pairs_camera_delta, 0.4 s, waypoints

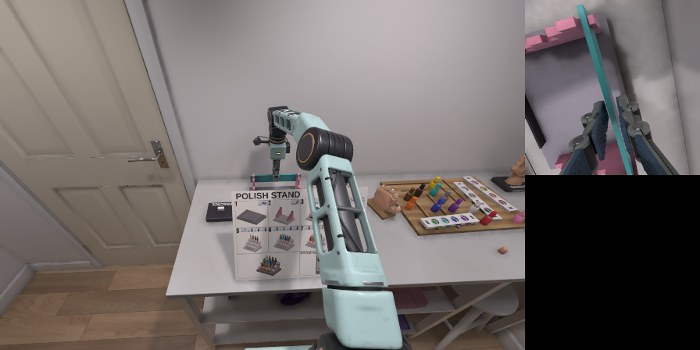R 58 4 931, 0 76 65, -5 -65 76, 15. Base. Head -2 40. Camera 713, 0 -76 -65

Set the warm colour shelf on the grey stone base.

position x=+5 y=-19 z=-16 rotation rx=+0.7 ry=-0.2 rz=+0.1 | base forward=+0 left=-1 turn_left=+0.0
